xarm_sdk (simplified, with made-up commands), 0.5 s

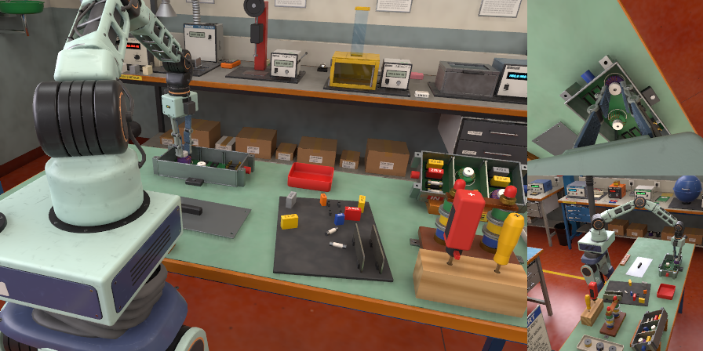R 646 151 57, 1 0 -100, 92 -39 1, 25. Base. Camera -426 -371 555, 87 20 -45, 24 -97 3
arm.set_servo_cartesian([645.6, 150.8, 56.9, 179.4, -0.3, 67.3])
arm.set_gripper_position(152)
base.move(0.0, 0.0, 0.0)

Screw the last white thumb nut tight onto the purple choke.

arm.set_servo_cartesian([645.0, 148.7, 54.9, 180.1, -0.1, 13.0])
arm.set_gripper_position(83)
base.move(-0.1, -0.2, 0.0)
